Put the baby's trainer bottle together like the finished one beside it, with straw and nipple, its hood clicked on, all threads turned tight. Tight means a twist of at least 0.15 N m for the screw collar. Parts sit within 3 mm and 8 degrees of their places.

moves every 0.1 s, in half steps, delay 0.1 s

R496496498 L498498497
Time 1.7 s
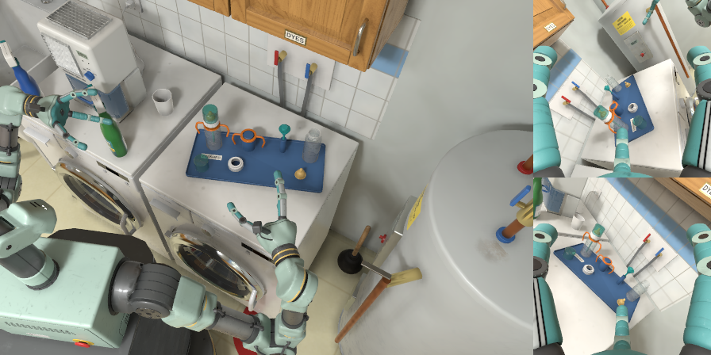C558 R500724377470507595595493530142t500418647i571541647m429541647e510788306 L386721434597507478478512403142t500582647i571459647m429459647e306773412

R496492498 L498494497
R496482498e501486502 L496484498e500486500
R498468497e500470500 L496468498e500470500
R498450497e501454502 L496450498e501452502
R498436497e507440503 L498434497e501440504
R498434497e507438503 L498434497e502438503
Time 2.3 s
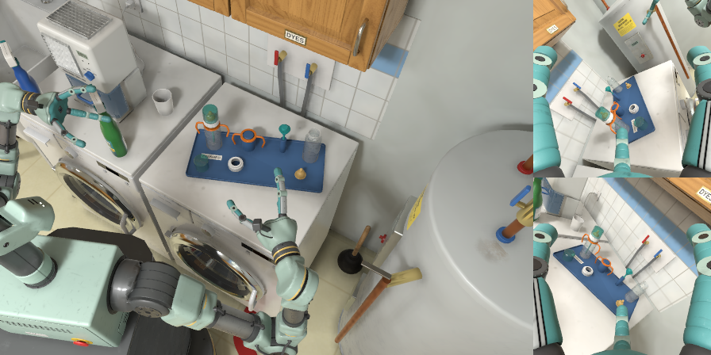C558 R499719377470507595595493530142t500418647i571541647m429541647e510781307 L386716434597507478478512403142t500582647i571459647m429459647e306767413

R499434498e506438501 L499436498e502438503
R497440499e501442502 L497440499e501442502
R497440499e500444500 L497442499e500442500
R496442498e498446501 L496442498e500444500
R496444498e497446499 L498444497e500446500
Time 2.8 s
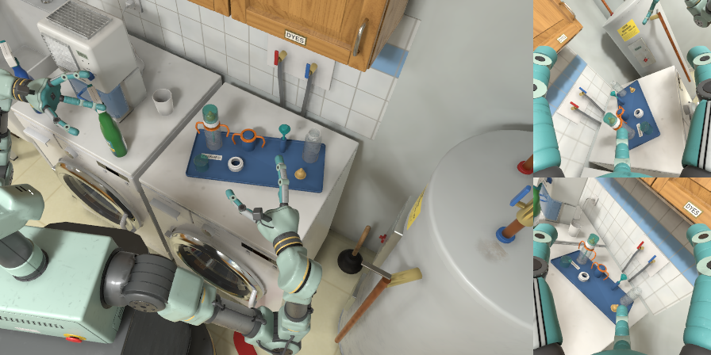C558 R500706378470507595595493530142t500418647i571541647m429541647e511769307 L386703434597507478478512403142t500582647i571459647m429459647e306755413

R498442497e498446501 L498444497e500446500
R498444497e498446501 L498444497e502446499
R498442497e498444501 L496442498e500444500
R496444498e497446499 L496446498e501446497
R496452498e491454497 L496454498e499452496
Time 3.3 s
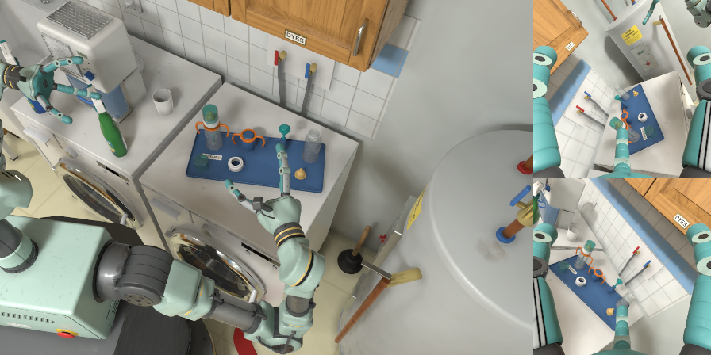C558 R500695377470507595595493530142t500418647i571541647m429541647e511758307 L386692434597507478478512403142t500582647i571459647m429459647e306744413

R496468498e489468498 L496468498e499466496
hold
hold
hold
hold
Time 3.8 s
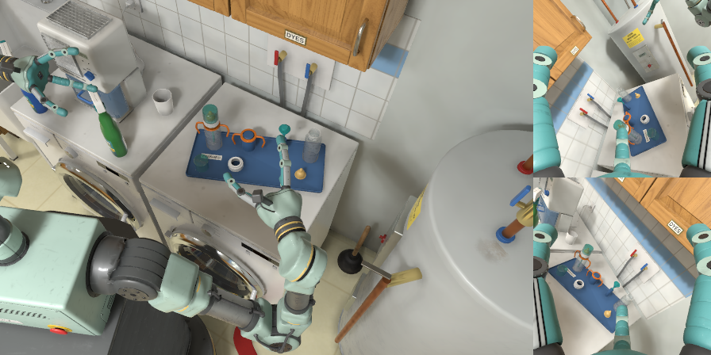C558 R499691377470507595595493530142t500418647i571541647m429541647e509754306 L386687434597507478478512403142t500582647i571459647m429459647e306739412

hold
L498496497
B500499499
B501492494
B503480485
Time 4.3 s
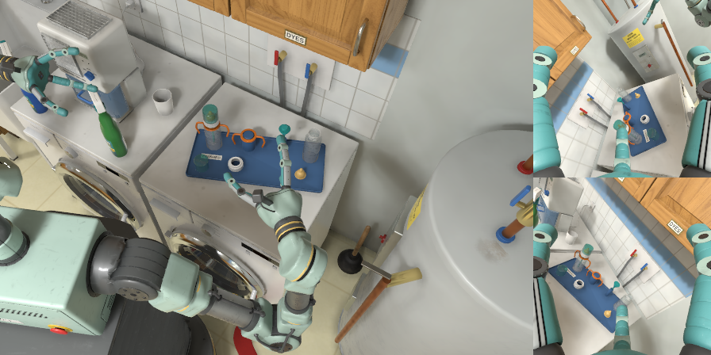C558 R500691377471507595595493530142t500418647i571541647m429541647e511754305 L387687434597507478477512403142t500582647i571459647m429459647e308739413

B505471479
B504473481
B502484489
hold
B500500500
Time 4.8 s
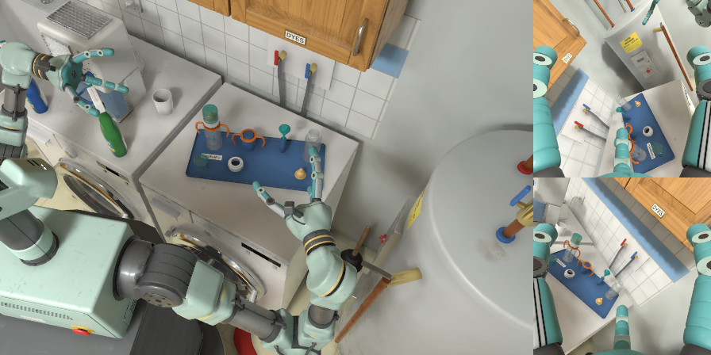C558 R519692371476507597597494525142t500418647i571541647m429541647e520754299 L409687434596508473472512405142t500582647i571459647m429459647e323740416

B500500499
B501498498
B501496497
B501495496
B501493496
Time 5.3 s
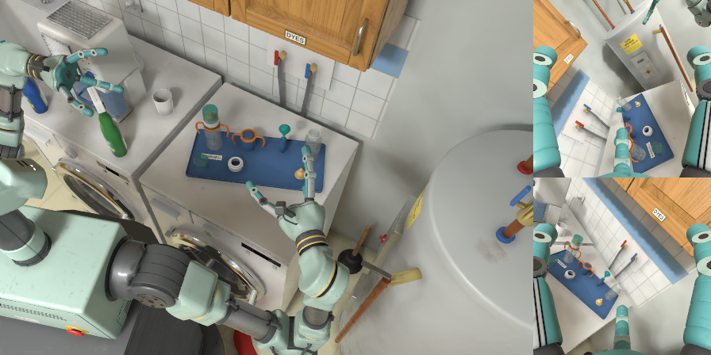C558 R514690370477507597597492524142t500418647i571541647m429541647e521754298 L405687434596507472472512405142t500582647i571459647m429459647e325739417

B501493495
B501493495
B501493494
B501492494
B502491494
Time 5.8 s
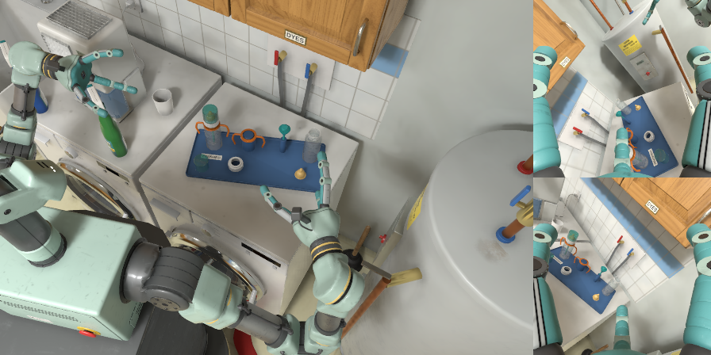C558 R520690367478507597597492522142t500418647i571541647m429541647e525754295 L412687433595507470470512405142t500582647i571459647m429459647e331739418

B502490493
B502490493
B501490492
B501489492
B502489492
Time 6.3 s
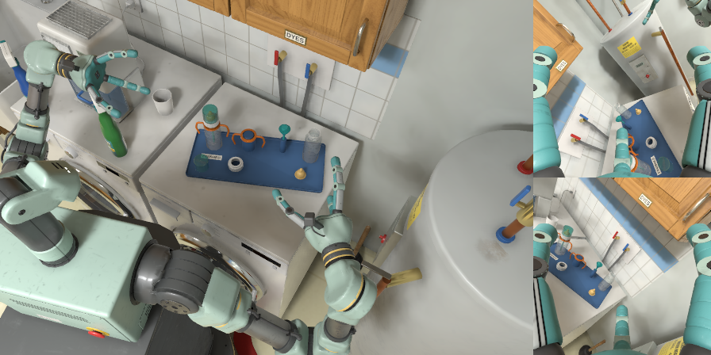C558 R527691364481507598598493519142t500418647i571541647m429541647e530754291 L421687433594507468467512406142t500582647i571459647m429459647e340739420

B502489493
B502490493
B502489492
B502489492
B501490492
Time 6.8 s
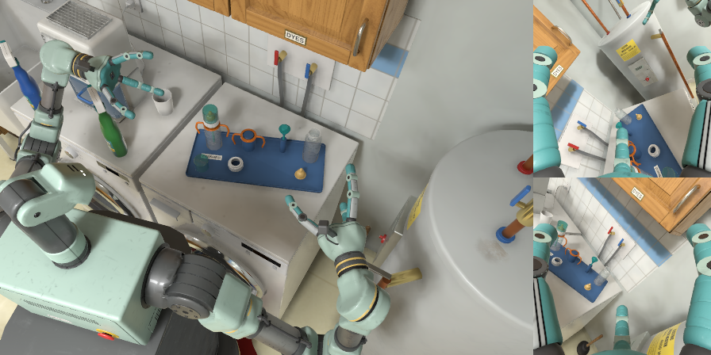C558 R534691360484507598598493517142t500418647i571541647m429541647e535754288 L430687432593507465464512407142t500582647i571459647m429459647e348739421

B501490493
B502490493
B502491494
B501492494
B501492494
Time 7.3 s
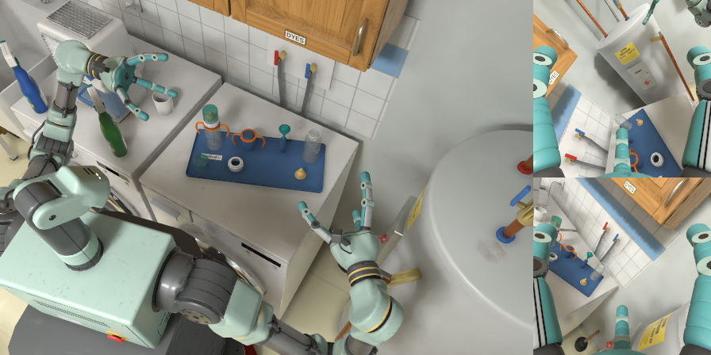C558 R541691356486507599599493514142t500418647i571541647m429541647e539754284 L438687431593507463462512408142t500582647i571459647m429459647e356739422

B501493494
B501494495
B501494496
B501495497
B501496497
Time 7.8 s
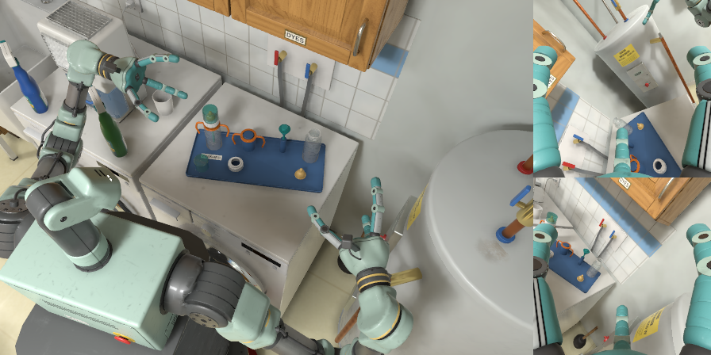C558 R544691353488507599599493512142t500418647i571541647m429541647e542754282 L444687430592507461460512409142t500582647i571459647m429459647e360739423

B501497497
B500497498
hold
hold
hold
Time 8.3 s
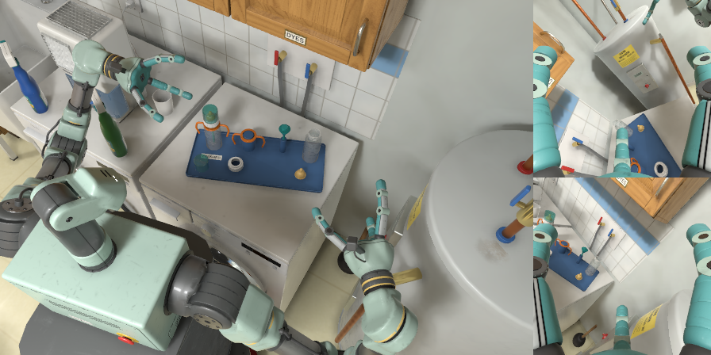C558 R547691352489507599599493512142t500418647i571541647m429541647e543754280 L446687429592507460460512409142t500582647i571459647m429459647e363739423

hold
hold
hold
hold
hold
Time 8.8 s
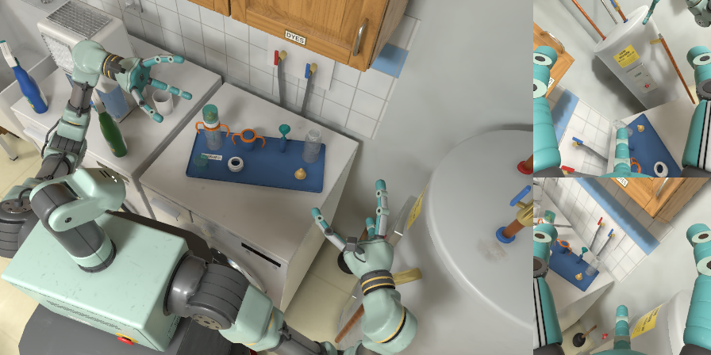C558 R546691352489507599599493512142t500418647i571541647m429541647e543754280 L446687429592507460460512409142t500582647i571459647m429459647e363739423

hold
hold
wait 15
B500500498
B500500487
B500500470
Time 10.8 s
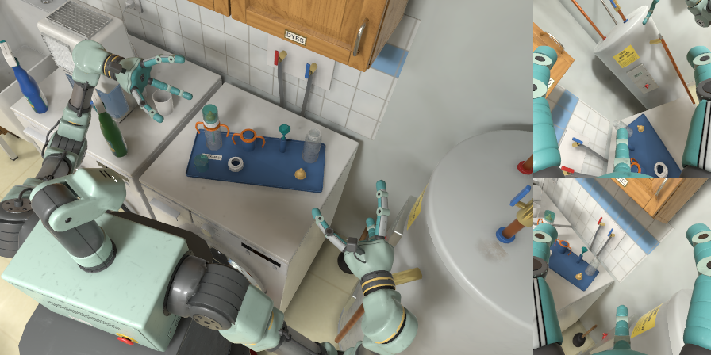C558 R547691351490507599599493510142t500418647i571541647m429541647e542754279 L447687429591507459459512410142t500582647i571459647m429459647e364739424

B500500453
B500500442
B500500437
B500500438
B500500446
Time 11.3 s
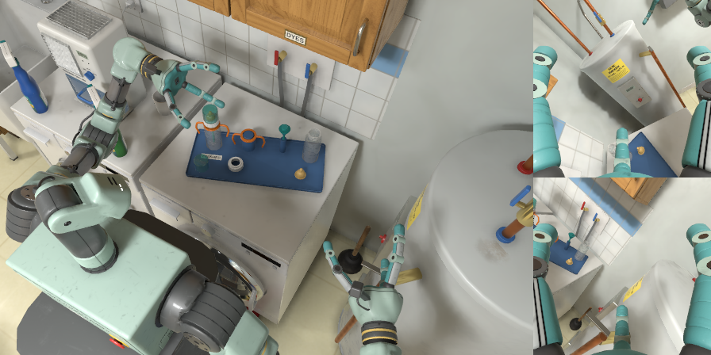C558 R552691324511507599599493490142t500418647i571541647m429541647e532754255 L471687421581507441441512420142t500582647i571459647m429459647e388739433

B500500459
B500500477
hold
hold
hold
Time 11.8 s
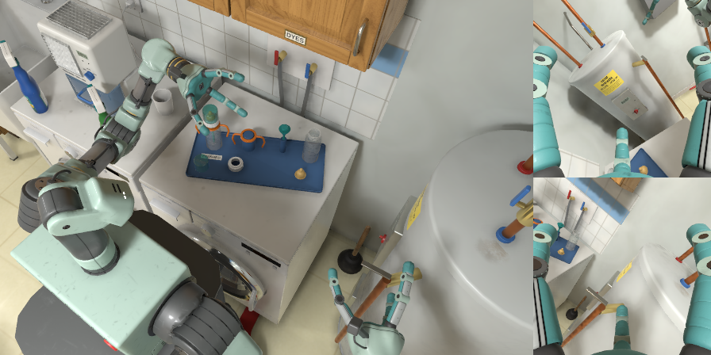C558 R552691314519507598598493482142t500418647i571541647m429541647e527754246 L479687417576507435435512425142t500582647i571459647m429459647e397739436

hold
hold
L496498498
R496508498e502510501 L496508498e500510500
R496524500e502526501 L496524500e500526500
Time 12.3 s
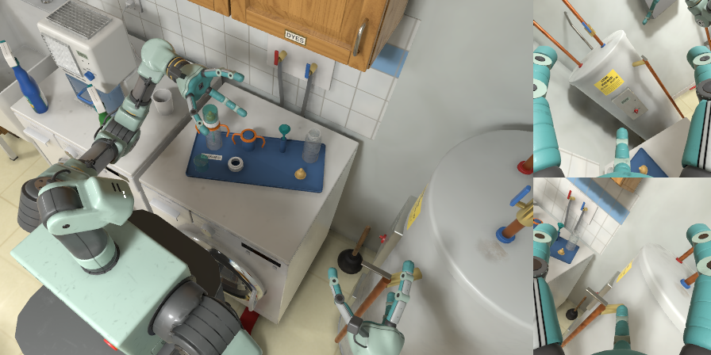C558 R552691314519507598598493482142t500418647i571541647m429541647e527754246 L479687417576507435435512425142t500582647i571459647m429459647e397740436

R496542500e499544502 L496544500e500544500
R496554500e497556501 L496556500e500556500
R497554501e500558500 L496556500e500558500
R496546500e507550499 L496546498e504550502
R496528498e509532500 L496528498e505534503
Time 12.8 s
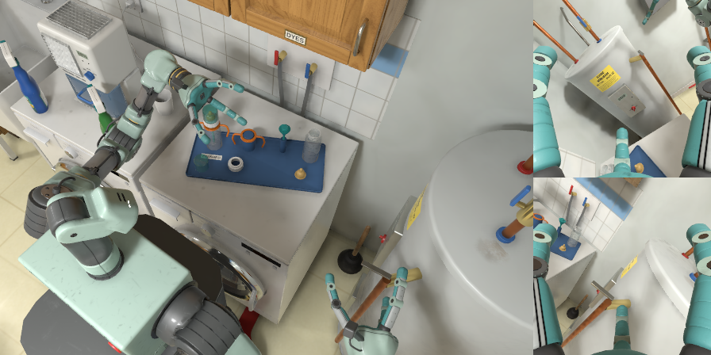C558 R552701314519507598598493482142t500418647i571541647m429541647e526765246 L478698417576507435435512425142t500582647i571459647m429459647e397750435

hold
R496500498
hold
hold
hold
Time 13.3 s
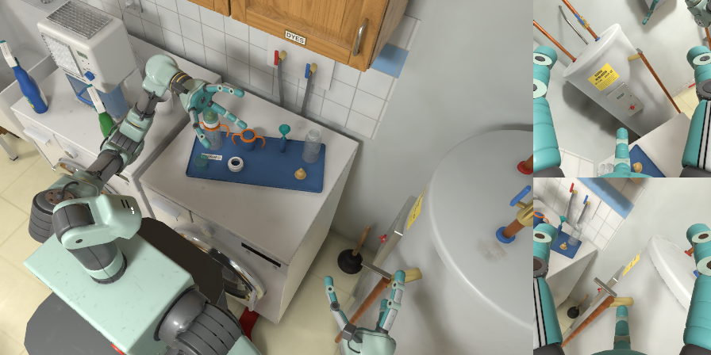C558 R552703314519507598598493482142t500418647i571541647m429541647e527766246 L478700417576507435435512425142t500582647i571459647m429459647e397752436

R499504524505498516500t500502500i498499500m502499500 L502506505495496506500t500497500i498501500m502501500
R502508553510496537500t500511500i491495500m509495500 L508516511489490512500t500489500i490506500m510506500
R501512589518494561500t500512500i490494500m510494500 L513528518481484519500t500488500i490506500m510506500
R496512615522490582500t500510499i491495499m509495499 L519538524474480527500t500490500i491505500m509505500
R488512631524486596500t500507499i491495499m509495499e527534600 L524546528469474533500t500493500i491505500m509505500
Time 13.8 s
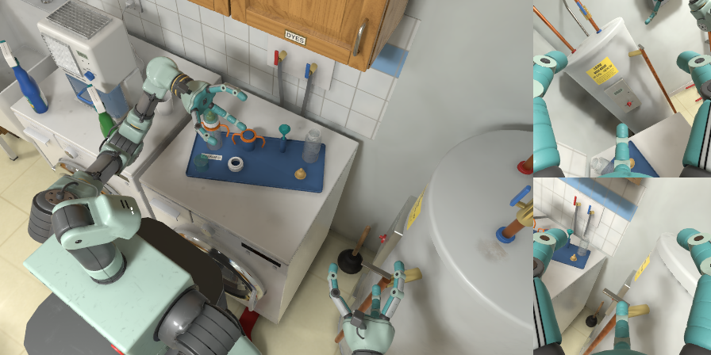C558 R552704323515505599598515484125t500429647i561535647m439535647e529768250 L480703419579508439438502421125t500570647i561465647m439465647e397753435

R478510637525482603500t500505500i490494500m510494500 L526552532464470538500t500495500i490505500m510506500
R470508638521478606500t500505500i489494500m511494500 L526556532463466540500t500495500i491505500m509505500
R462506636518476607500t500506500i489494500m511494500 L525558534462464539500t500494500i491506500m509505500
R455506632515474609500t500508500i496497500m504497500e501536640 L525560534462462539500t500493500i491506500m509505500e494518490
R449506627510472609500t500508500i496497500m504497500e490534648 L523562534463462540500t500492500i496502500m504502500e496516491
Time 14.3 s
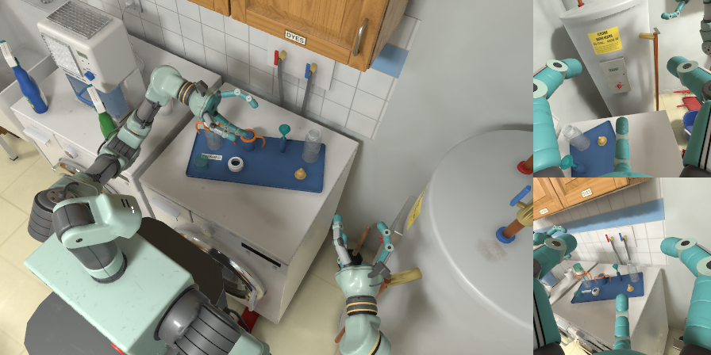C558 R547707353500495600558582504094t500441646i546526646m454526646e533776277 L487715427588518456464465414095t500559647i546474647m454473647e393757433

R446506625506470609500t500509500e480530650 L522562536463462540500t500492500i496502500m504502500
R443506621500468608500t500502501i492496500m508496500e470524647 L519562537463460540500t500492500
R442510619493466607500t500518498i472484493m528484493e460520641 L519564537463458540500t500492499i483510497m517510497
R441512616489466607500t500503500i501501500m499501500e451516637 L517562536463458540500t500501500i499501500m501501500
R440516613483468606500e444512629 L514562537464456538500t500499500i503498500
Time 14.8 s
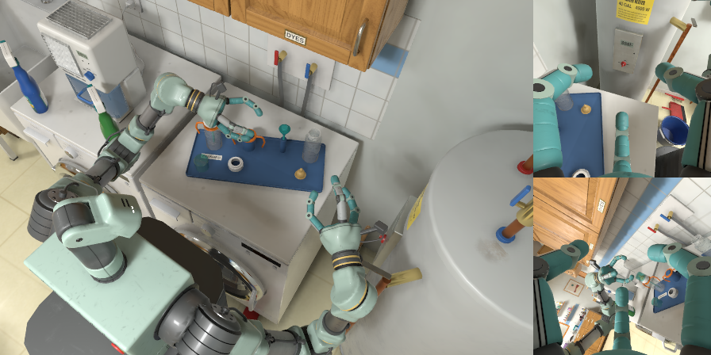C558 R537709375486489598492599510059t500455646i529517644m471517644e529781301 L491728434590532472497440420071t500548646i536479646m464479646e393759432

R441522612478468606500i514508502m486508502 L514562537465456536500
R440528611472470605500 L514562539467454537500t500499500
R442534610466472604500 L511562540468454535500
R443542608459476603500 L508562540470452536500
R449550606454478600500e429496587 L507562542471452534500
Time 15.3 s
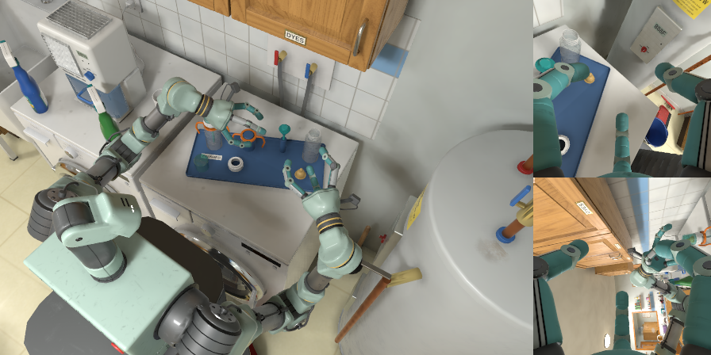C558 R525714398473490596427567486083t500451647i543525646m457525646e516783324 L494741443586550490536427441081t500549647i542476646m458476647e394758432

R451560605451482598500 L505560541471450534500
R457568604446488598500e440492563 L504560543471450534500e516474513
R463578600441494595500e467494532 L502560544472448533500e509462521
R471586598437500594500e494496511 L500558547473448531500e505452525
R483596593435508590500e518494496 L497558548474446532500e507446526
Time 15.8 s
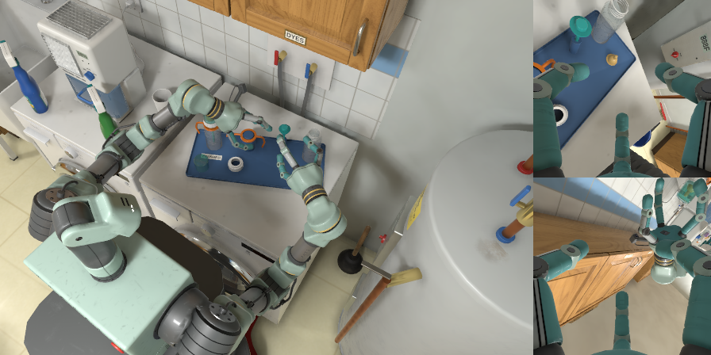C558 R516728420465503594406497465083t500451647i543525646m457525646e504782338 L495755453572569505568431475081t500549647i542476646m458476647e396754435

R495604588431514588500e531490493 L495558552475444530500e514444525
R510612580430522585500e540486492 L494556554475444530500e519442524
R524616574432530582500e546480495 L492556554476444528500e526444520
R541618564432540577500e553476494 L489554555479442527500e529444518
R554616556435548572500e556470496 L486552556479442527500e535444514
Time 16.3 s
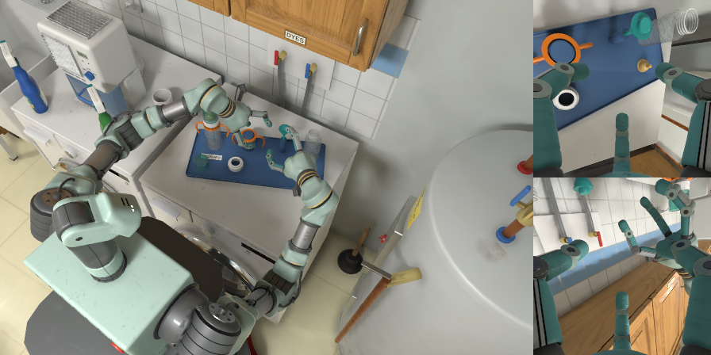C558 R517751438468527591426434493083t500451647i543525646m457525646e509780337 L494767464552584515583446515081t500549647i542476646m458476647e398744440

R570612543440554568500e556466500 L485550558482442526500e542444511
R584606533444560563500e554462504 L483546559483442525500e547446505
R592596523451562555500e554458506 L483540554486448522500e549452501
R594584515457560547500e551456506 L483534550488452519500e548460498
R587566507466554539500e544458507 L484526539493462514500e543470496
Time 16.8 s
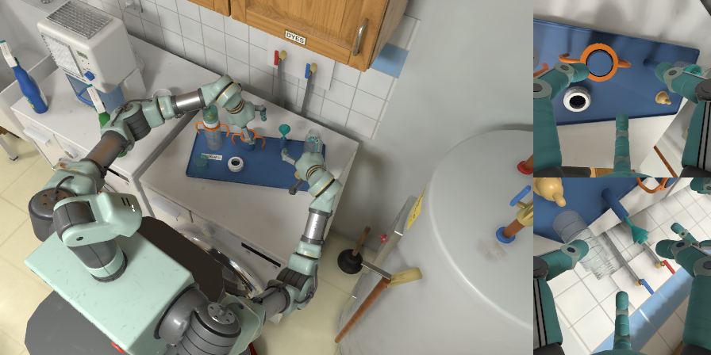C558 R535776446485553583473417549083t500450647i543525646m457525646e522773336 L490779477528594520576466556081t500549647i542476646m458476647e407731442

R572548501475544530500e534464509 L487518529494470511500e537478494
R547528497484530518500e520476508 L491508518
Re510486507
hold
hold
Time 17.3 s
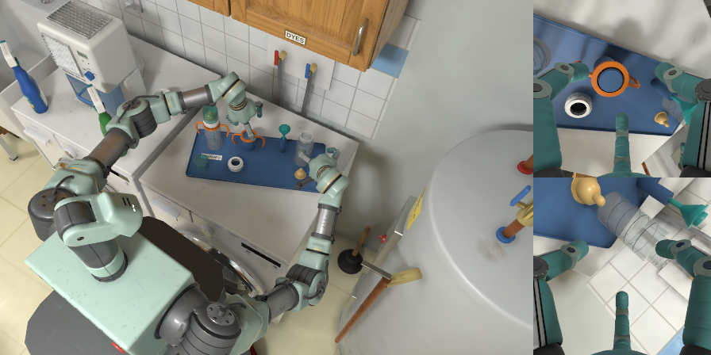C558 R544783447494562579496421561083t500450647i543525646m457525646e526769336 L488781481521596520569471566081t500549647i542476646m458476647e410728441

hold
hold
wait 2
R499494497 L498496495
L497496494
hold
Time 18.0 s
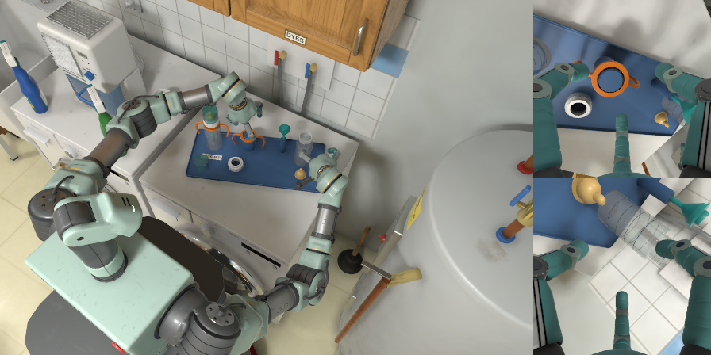C558 R545783447494562578496421562083t500450647i543525646m457525646e527768337 L488781481521596520569471566081t500549647i542476646m458476647e411728441

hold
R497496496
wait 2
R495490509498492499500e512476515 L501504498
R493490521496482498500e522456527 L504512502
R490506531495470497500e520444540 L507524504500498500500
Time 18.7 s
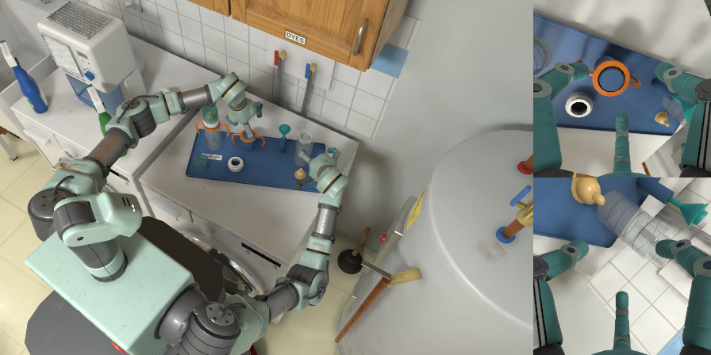C558 R544782447493562578494422562083t500450647i543525646m457525646e528766338 L488782481521596520569471566081t500549647i542476646m458476647e411729441

R487530534494464499500 L509530505
R481548535492458498500 L508532506
R479552536492456498500 L507530504
R480546534493460496500 L504526502
R481538531495468497500 L504520502
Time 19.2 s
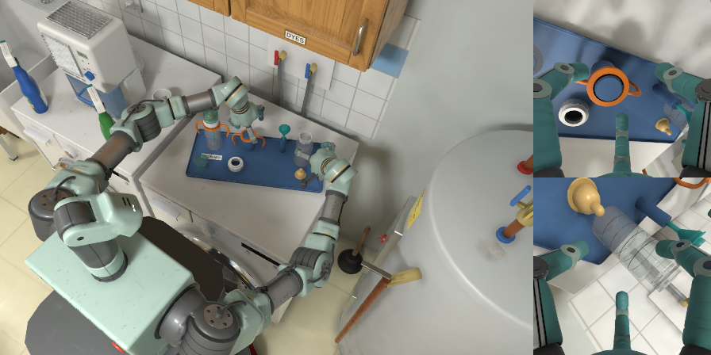C558 R541790455474566570477425562083t500450647i543525646m457525646e528754350 L490788482521596520569471567081t500549647i542476646m458476647e414732439

R482530526496478498500 L502516501
R479526518498486499500 L502512501
R479518509e463420566 L500510500
L501504498
R490500493498500499500
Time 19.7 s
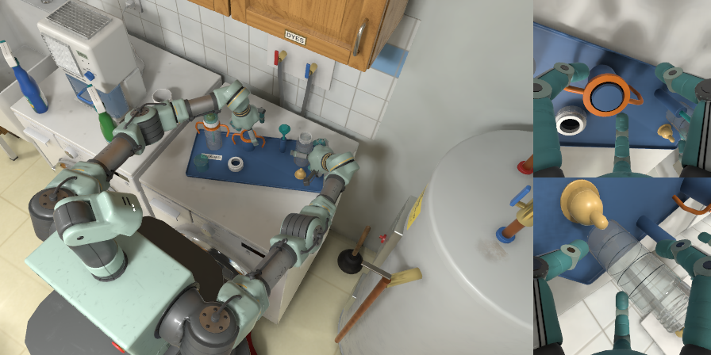C558 R538796461465567565468426560083t500450647i543525646m457525646e522741362 L491792483521596520569471567081t500549647i542476646m458476647e415733439

hold
R495494488
hold
Ri490494500m510494500
Ri483490503m517490503
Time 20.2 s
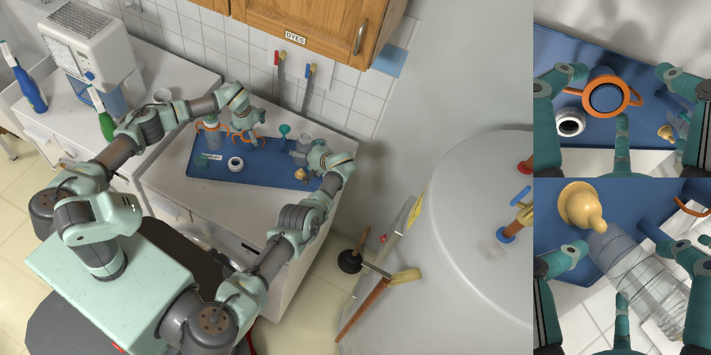C558 R538797461465568565468427560083t500450647i543525646m457525646e521737365 L491792483521596521569471567081t500549647i542476646m458476647e416733438

Ri484491502m517491502
Ri483490501m517491501
Ri480490499m520491499
Ri478491497m522491497
Ri478493496m522493496
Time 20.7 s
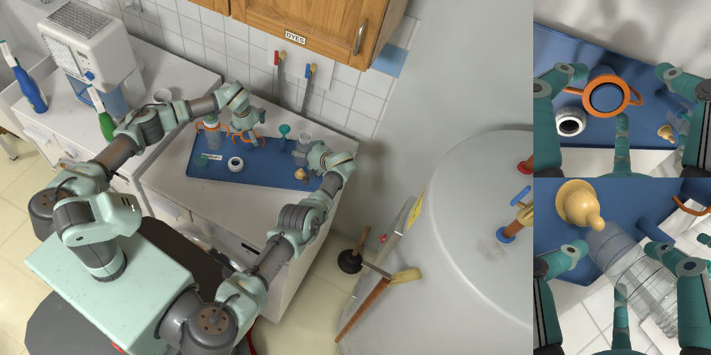C558 R538795461465568565468426560067t500450647i534516652m466516652e521737365 L491792483521596521569471567081t500549647i542476646m458476647e416733438

hold
hold
hold
Li491506500m509505500
hold
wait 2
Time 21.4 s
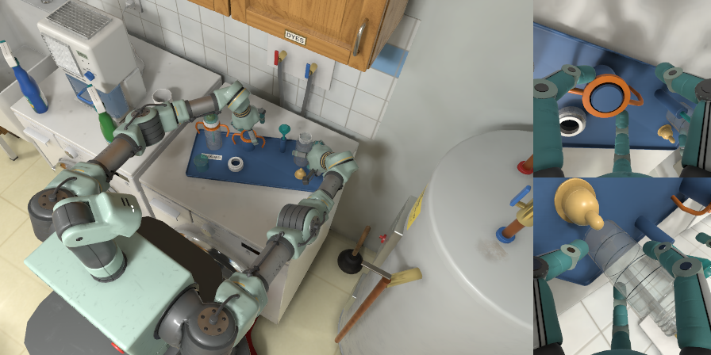C558 R538795461465568565468426560066t500450647i533516652m466516652e521737365 L491792483521596521569471567071t500549647i535481647m465480647e416733438

Li494501500m505503499
Li492501500m508503499
Li490502499m510504498
Li489502498m512503497
Li487502498m513502497
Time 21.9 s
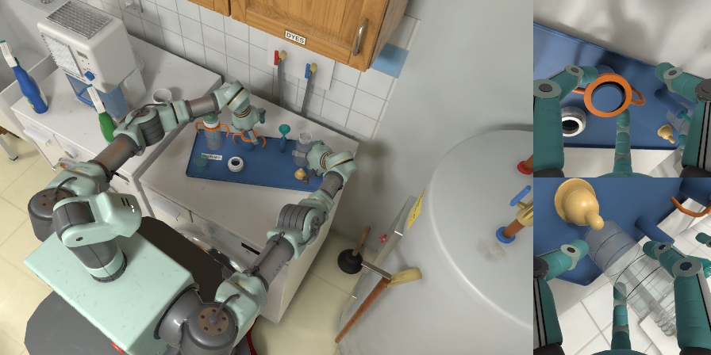C558 R538795461465568565468426560066t500450647i533516652m466516652e521737365 L491792483521596521569471567069t500549647i534481647m466482647e416733438

Li486502497m514501497
hold
hold
R496490491e500506496 L499484497
R498476490e510526481 L498472495
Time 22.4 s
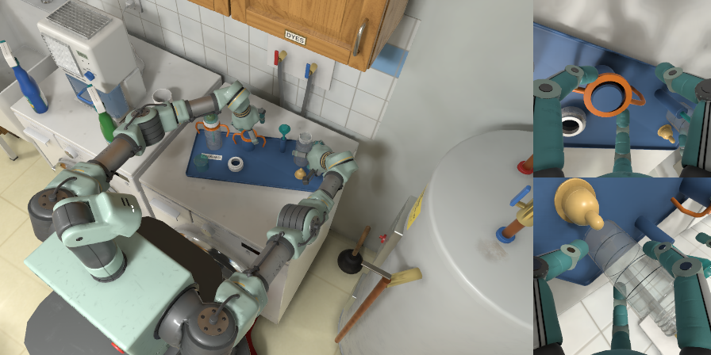C558 R538795461465568565468426560066t500450647i533515652m466515652e521737365 L491792483521596521569471567068t500549647i534481647m466482647e416733438

R495460484498502499500e524554458 L502464488500502500500
R491446475 L505460478500506500500
R484442467500502500500 L508458468500508500500
R477444454502504501500 L511454458500510500500
R469450439502504501500 L515448447500514500500
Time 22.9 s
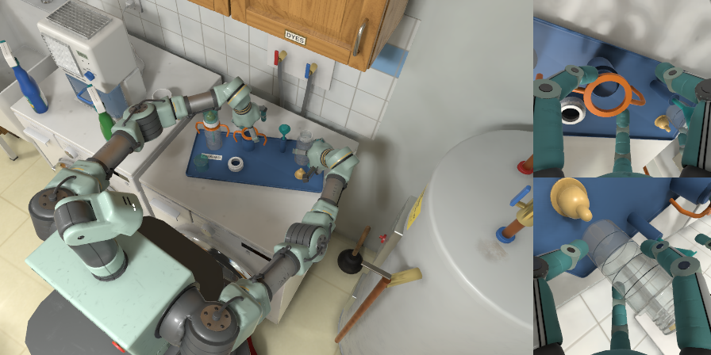C558 R537787457467569565469427561065t500450647i533513652m466514652e527749354 L492785479522596520571471564068t500549647i534481647m466482647e414730440

R462460426502506501500 L517442437500518500500
R454470408502506501500 L522432424500522500500
R447482391500508500500 L527424410500526500500
R441494376500508500500 L531418399498530499500
R438504368500508500500 L533418391499532502500
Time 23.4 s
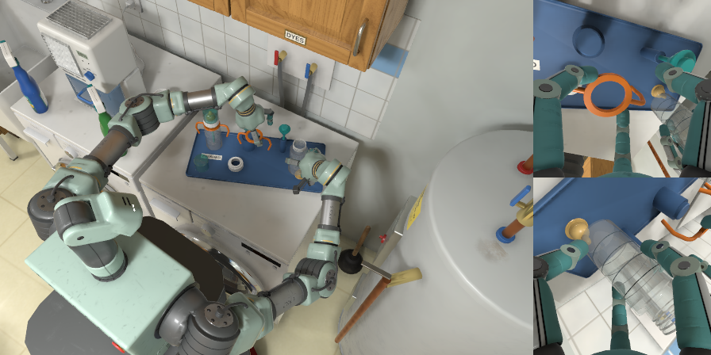C558 R528782439471568567472427563065t500450647i533513652m466514652e533764333 L497772465525596516580470553068t500549647i534481647m466482647e414723441

R436516367502508501500 L534418387499534502500
R437526370502508501500 L535422385500534500500
R441536376500508500500 L536428384498536499500
R443544384500508500500 L537434382498536499500
R453548405500506500500 L538442380500536500500e552476478
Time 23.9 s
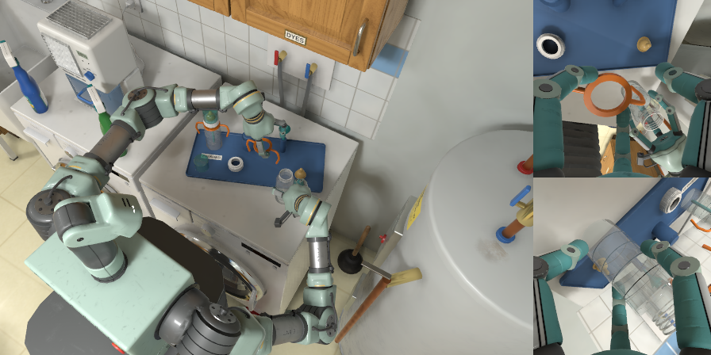C558 R517788414475568569476427564065t500450647i533513652m466514652e532777309 L505757442528596510590471532068t500549647i534481647m466482647e420714440

R466548432 L539454374500534500500e557482473
R480542460500502500500e470530457 L539478374500534500500
R488538480e475524478 L538508376500532500500
R493530492 L531546394497532501500
L524578420497528501500
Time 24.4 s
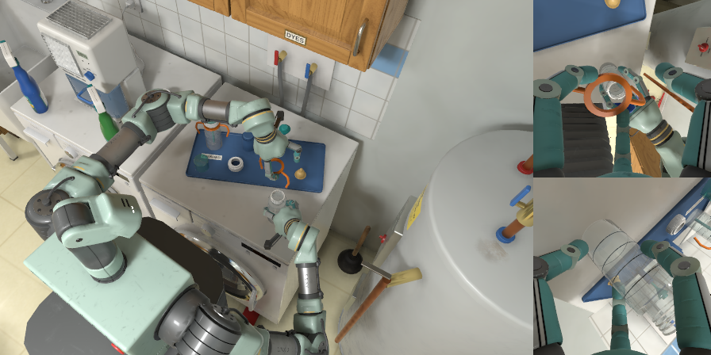C558 R513796405476567570478426564066t500450647i533514652m466515652e527783299 L513754417529596503595471510068t500549647i534481647m466482647e431714435

L515588449498524499500
L506582471500518500500
L501558489501512498500
hold
L497512501
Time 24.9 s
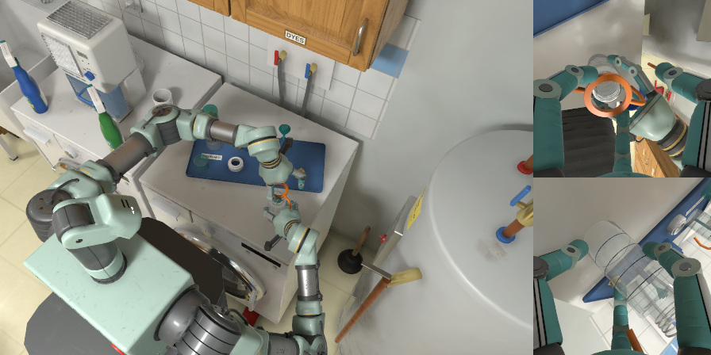C558 R513797405476567570478426563067t500450647i533516652m466517652e526783298 L516769410529596500596471499068t500549647i534481647m466482647e433723432

L497502501
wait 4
L496498503
hold
hold
L496498503
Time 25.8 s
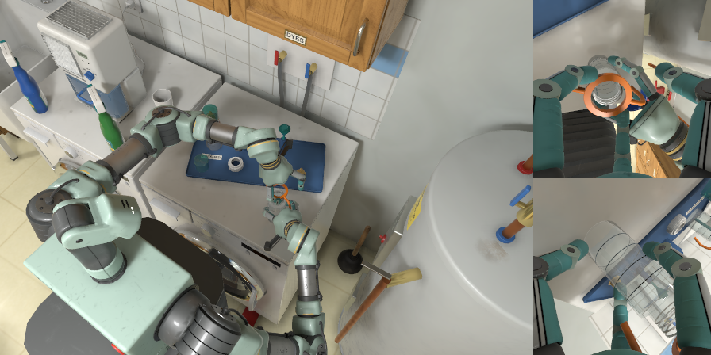C558 R513797405476567570478426563067t500450647i533516652m466517652e526783298 L516769410529596500596471498068t500549647i534481647m466482647e432724432

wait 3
L497506494502500501500
L496516486
L496528486
L496532491
L497534496
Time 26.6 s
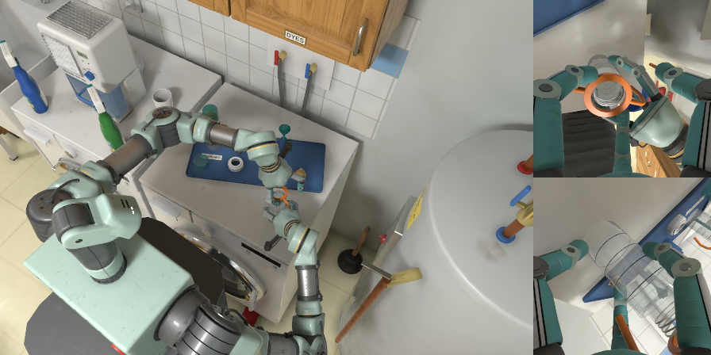C558 R513797405476567570478426563067t500450647i533516652m466517652e526783298 L515772409529596500596471498068t500549647i534481647m466482647e433726432

L496534498
L497532501
L497526501
L497516501
hold
